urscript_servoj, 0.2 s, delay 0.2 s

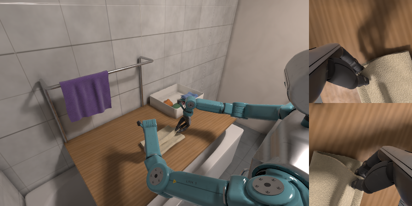R joints 66 18 -56 64 58 -88 149, 605 -114 64, 28 66 -70, -28 -64 -71, 0, tips 14 36 125, 22 49 125, 5 48 126. L joints 66 17 -55 64 57 -89 149, 606 111 65, 28 -66 -70, 27 -65 71, 0, tips 14 -38 125, 21 -50 126, 4 -49 126. Torso joints 305. Base. Camera 109 539 762, 64 -57 -51, -67 -74 -1
servoj([1.1550, 0.3172, -0.9843, 1.1242, 1.0168, -1.5377, 2.6006]) # right
rq_move(255) # right
set_thumb([0.014, 0.036, 0.125]) # right
set_index([0.022, 0.049, 0.125]) # right
set_middle([0.005, 0.048, 0.126]) # right
servoj([1.1485, 0.3052, -0.9670, 1.1239, 0.9949, -1.5476, 2.5961]) # left
rq_move(255) # left
set_thumb([0.014, -0.038, 0.125]) # left
set_index([0.021, -0.050, 0.126]) # left
set_middle([0.004, -0.049, 0.126]) # left
set_torso([0.305])
set_base([0.000, 0.000, 0.0000])

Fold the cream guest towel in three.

servoj([1.1141, 0.3364, -1.0107, 1.1902, 0.9905, -1.5511, 2.6173]) # right
set_thumb([0.016, 0.050, 0.120]) # right
set_index([0.020, 0.039, 0.121]) # right
set_middle([0.005, 0.043, 0.123]) # right
servoj([1.1092, 0.3205, -0.9891, 1.1762, 0.9768, -1.5603, 2.6033]) # left
set_thumb([0.016, -0.053, 0.120]) # left
set_index([0.020, -0.040, 0.122]) # left
set_middle([0.005, -0.043, 0.123]) # left
